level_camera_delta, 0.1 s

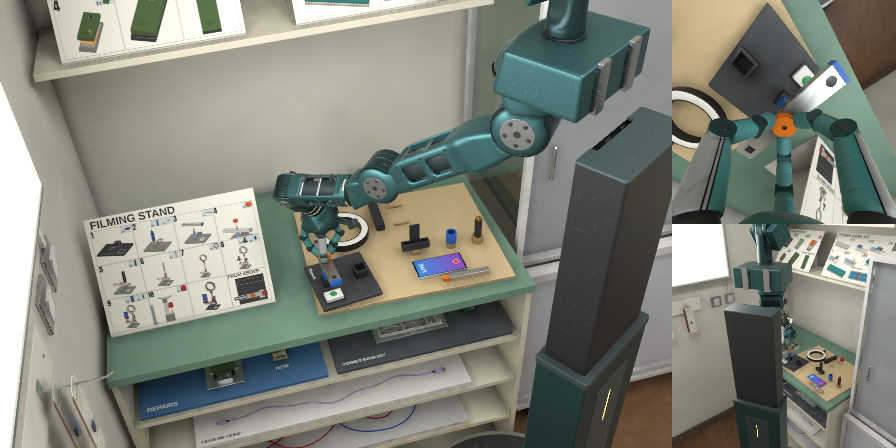R -119 1246 1397, 1 100 -1, -82 0 -57, 22, tips 0 -20 151, 18 10 151, -15 9 150. Base. Camera 1375, -4 64 77, 100 7 0

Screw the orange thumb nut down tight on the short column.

R501500500500500500485t500525487i471483481m528484480 B500500500
